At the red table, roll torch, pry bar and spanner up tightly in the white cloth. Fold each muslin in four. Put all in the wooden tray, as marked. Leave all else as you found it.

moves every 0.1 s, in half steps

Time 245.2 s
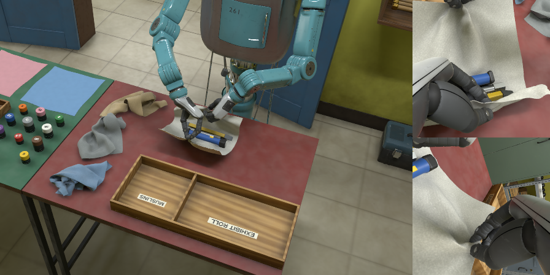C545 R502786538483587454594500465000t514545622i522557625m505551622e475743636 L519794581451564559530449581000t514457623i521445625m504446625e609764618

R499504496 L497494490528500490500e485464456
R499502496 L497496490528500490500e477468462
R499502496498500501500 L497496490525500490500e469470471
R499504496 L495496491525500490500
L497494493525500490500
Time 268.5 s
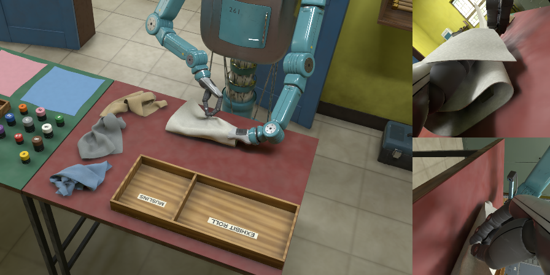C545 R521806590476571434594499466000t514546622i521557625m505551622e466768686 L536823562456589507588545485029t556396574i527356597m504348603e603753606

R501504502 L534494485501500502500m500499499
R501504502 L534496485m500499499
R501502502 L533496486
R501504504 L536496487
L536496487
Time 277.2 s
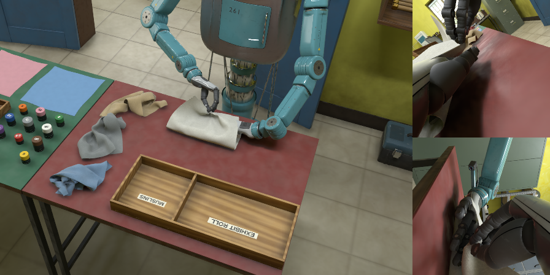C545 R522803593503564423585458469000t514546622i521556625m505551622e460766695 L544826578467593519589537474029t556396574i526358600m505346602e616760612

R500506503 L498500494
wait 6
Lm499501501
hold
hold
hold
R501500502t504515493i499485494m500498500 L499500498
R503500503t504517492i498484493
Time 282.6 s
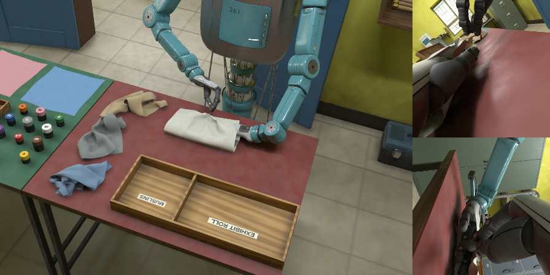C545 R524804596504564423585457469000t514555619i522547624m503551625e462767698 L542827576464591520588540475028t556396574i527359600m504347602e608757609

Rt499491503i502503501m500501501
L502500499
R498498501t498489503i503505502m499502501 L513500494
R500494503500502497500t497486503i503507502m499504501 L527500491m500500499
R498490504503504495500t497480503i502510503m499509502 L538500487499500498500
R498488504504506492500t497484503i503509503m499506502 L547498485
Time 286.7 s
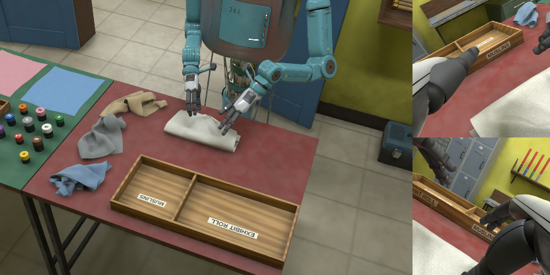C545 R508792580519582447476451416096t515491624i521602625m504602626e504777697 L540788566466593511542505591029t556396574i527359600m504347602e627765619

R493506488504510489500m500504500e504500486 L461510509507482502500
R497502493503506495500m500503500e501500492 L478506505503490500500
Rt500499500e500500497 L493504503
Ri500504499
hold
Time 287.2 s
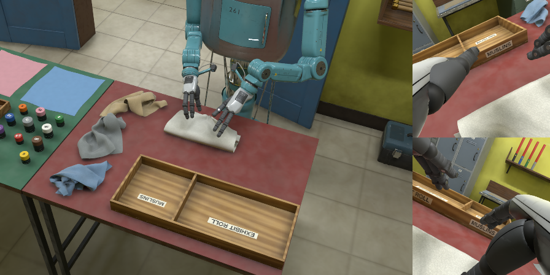C545 R507793578521583448470455416096t515488623i521602625m504606625e505777695 L534790567465593511534502594029t556396574i527359600m504347602e620766621

hold
Lt503501501i500499499
Lt519519511i498507507m500506506
Lt521547530i496521517m500521516
Lt500576544i495531522m500534519
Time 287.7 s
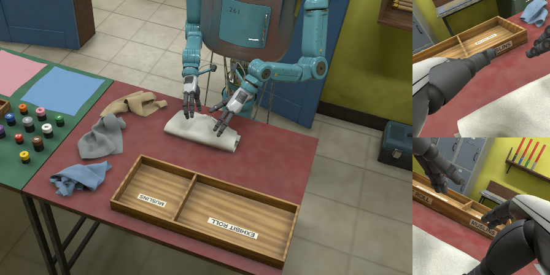C545 R507793578521583448470455416096t515488623i521606624m504606625e505777695 L534790567465593511534502594043t576423592i524371612m504360613e620766621

Lt457591540i496524515m500535515
Lt445573523i498517509m500524509
Lt456540506m500514503
Lt480521497m500507501
Lt490509497
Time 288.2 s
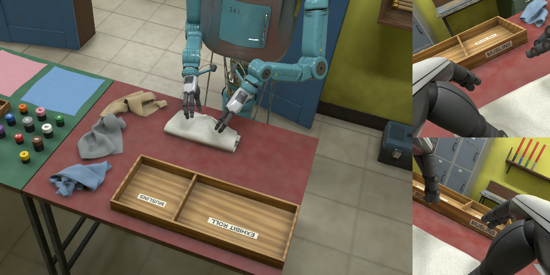C545 R507793578521583448470455416096t515488623i521606624m504606625e505777695 L534790567465593511534502594096t521509624i521394624m504393625e620766621

Lt494505498
hold
Lt498501500
hold
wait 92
R500502500
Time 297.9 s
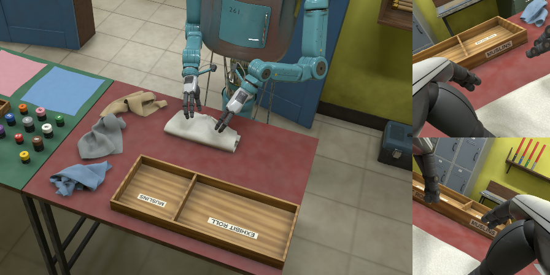C545 R507793578521583448470455416096t515488623i521606624m504606625e505777695 L534790567465593511534502594096t516512623i521394624m504393625e620766621

R503510497
R505518493e494502499
R507524492e486502498
R506526495499502498500e482500499
R505524496e486500501
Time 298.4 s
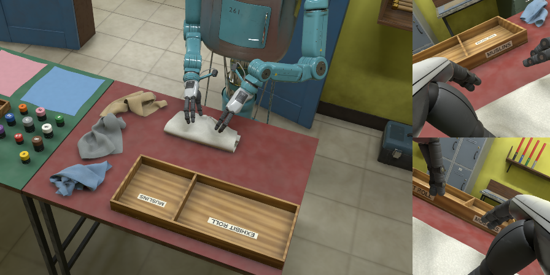C545 R509798577521583447469455417096t515488623i521606624m504606625e503777694 L534790567465593511534502594096t516512623i521394624m504393625e620766621

R503524497e490500500
R503522500
R501520502
R501520502
R500518500
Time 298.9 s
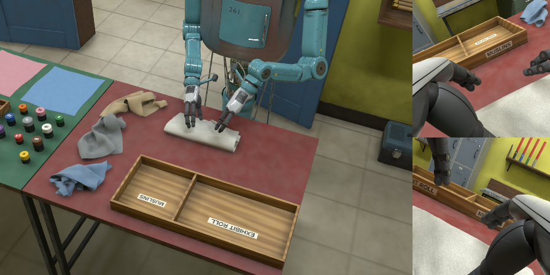C545 R509804577521582447469455417096t515488623i521606624m504606625e502777695 L534790567465593511534502594096t516512623i521394624m504393625e620766621

R500514500
R500512500
hold
hold
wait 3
R501500502
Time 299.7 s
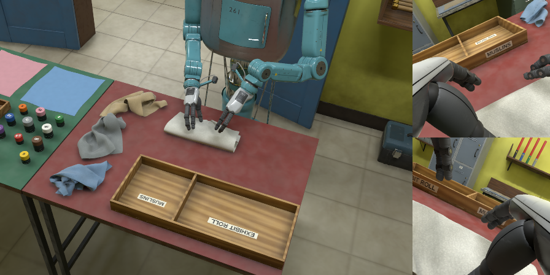C545 R509806577521582447469455417096t515488623i521606624m504606625e502777695 L534790567465593511534502594096t516512623i521394624m504393625e620766621

R502502506
R503504507
R503504507
R502504509
R502506509
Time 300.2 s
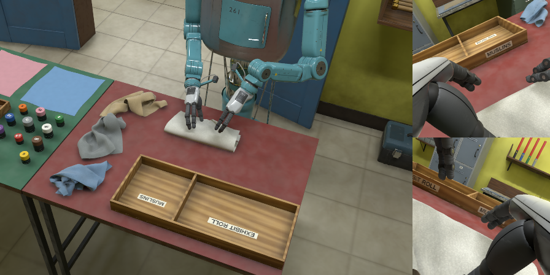C545 R510807579521582447469454417096t515489623i521606624m504606625e503777696 L534790567465593511534502594096t516512623i521394624m504393625e620766621

R502506509
R505506509501498502500t500498499
R505506509t499496499
R505506509t499495498
R503506510t499494498
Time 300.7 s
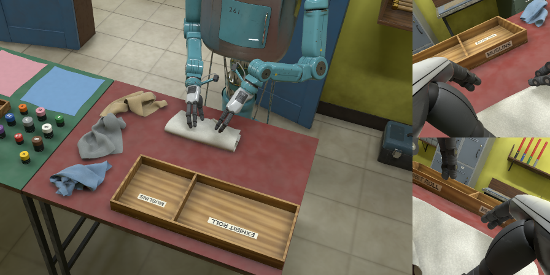C545 R511807580521583448470455416096t516491624i521606624m504606625e503777698 L534790567465593511534502594096t516512623i521394624m504393625e620766621

R503506510t499493498
R503506510
R503506510t498493497
R503506510
R503506507
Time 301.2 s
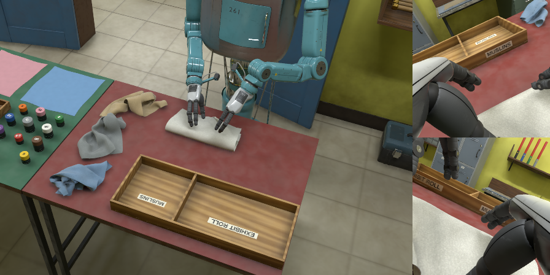C545 R512807583521583448470455416096t516489623i521606624m504606625e504777700 L534790567465593511534502594096t516512623i521394624m504393625e620766621

R503504507t496495498
R503504510t497496499
R503506510t498498499
Rt499498499
Rt499498499
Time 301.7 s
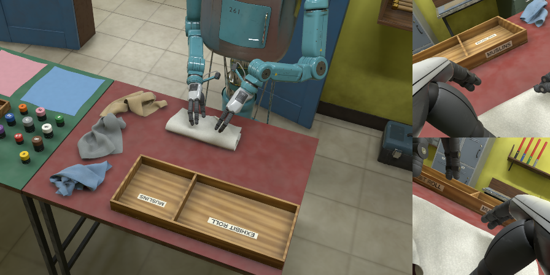C545 R512807584521583448470455416096t515490623i521606624m504606625e504777702 L534790567465593511534502594096t516512623i521394624m504393625e620766621

Rt499498500
Rt500499500
Rt500500501
R500506500498500501500
Rt500499499
hold
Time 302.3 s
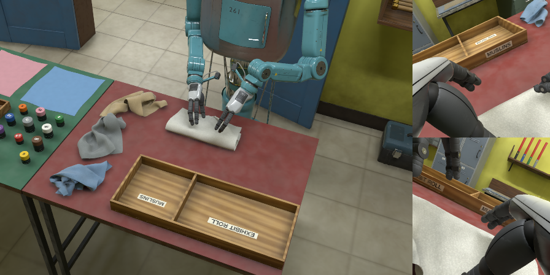C545 R512807584521583448470454416096t515491624i521606624m504606625e504777702 L534790567465593511534502594096t516512623i521394624m504393625e620766621

Rt500498498
Rt500499499
Rt501500500
Rt501502501
hold
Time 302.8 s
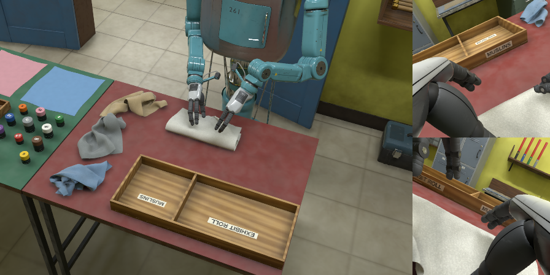C545 R512807584521583448470455416096t516492623i521606624m504606625e504777702 L534790567465593511534502594096t516512623i521394624m504393625e620766621

hold
Rt500501500
hold
hold
hold
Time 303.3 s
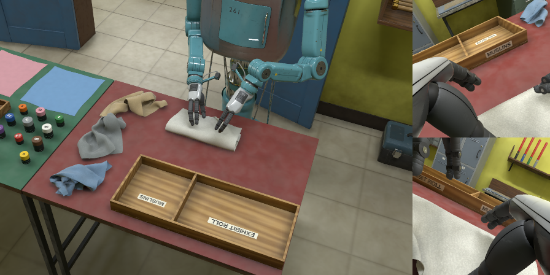C545 R512807584521583448470454416096t516494623i521606624m504606625e504777702 L534790567465593511534502594096t516512623i521394624m504393625e620766621

hold
Rt499500500
hold
hold
hold
hold
hold
hold
Rt498500500
hold
hold
hold
hold
hold
hold
hold
hold
hold
hold
hold
hold
Rt498500500
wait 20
Rt497500500
hold
hold
hold
hold
hold
Rt498499499
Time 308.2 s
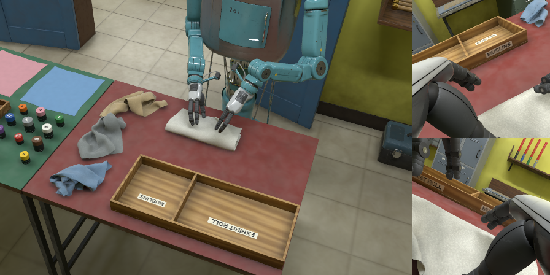C545 R513807584521583448470454416096t516495624i521606624m504606625e505777702 L534790567465593511534502594096t516512623i521394624m504393625e620766621

hold
Rt498498499
hold
hold
hold
Rt499499500
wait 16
Rt499498500
hold
Rt500498499
hold
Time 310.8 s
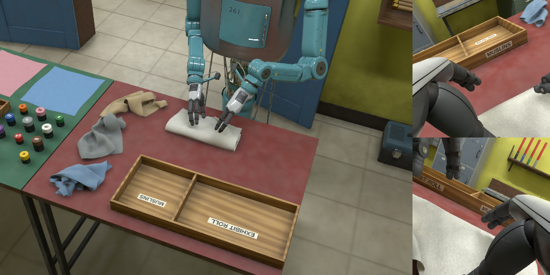C545 R512807584521583448470454416096t516494624i521606624m504606625e505777702 L534790567465593511534502594096t516512623i521394624m504393625e620766621

hold
hold
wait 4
L493510498
L486520498
L480526501
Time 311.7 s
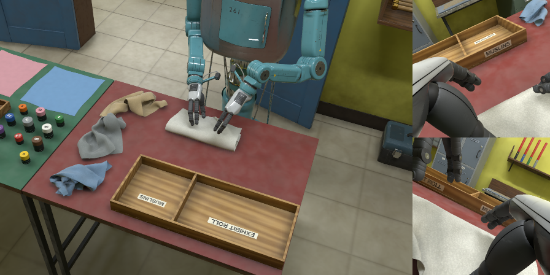C545 R512807584521583447470454416096t516494623i521606624m504606625e505777702 L533792567465593511534502594096t516512623i521394624m504393625e619767621

L477530500
L477534500501500502500
L480534501
L484532500e495498497
L490530500e504496492
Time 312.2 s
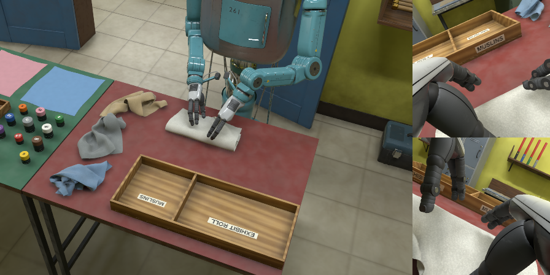C545 R512807584521583447470454416096t516494623i521606624m504606625e505777702 L527800567464593512534501594096t516512623i521394624m504393625e615767622

L497526500e505496493
Rt499499500 L497524500e505498496
L497524500
L498524501
L498524501
